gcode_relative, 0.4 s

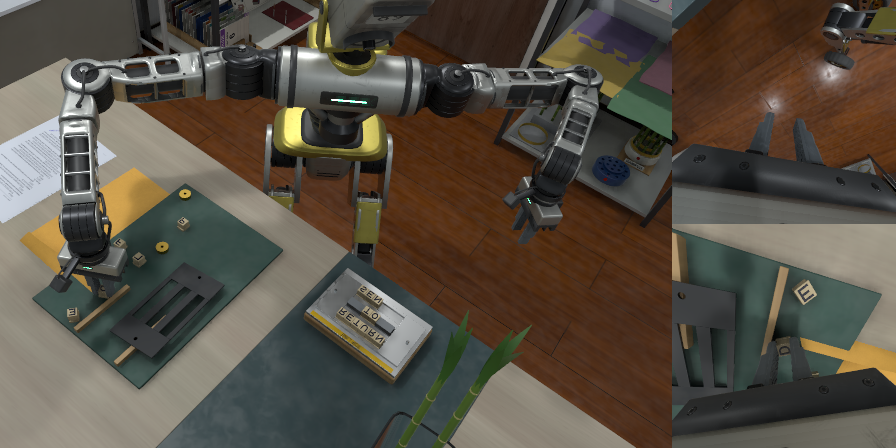R 420 -466 33, 0 0 -100, -16 -99 0, 17. L 280 399 120, 0 0 -100, -99 -14 0, 28. Base. Camera 1073 -147 1075, -63 11 -77, 2 99 13

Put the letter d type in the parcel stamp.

T1 G91 G1 X-0.2 Y1.1 Z22.1 A0.0 B0.0 C0.2 S13.2
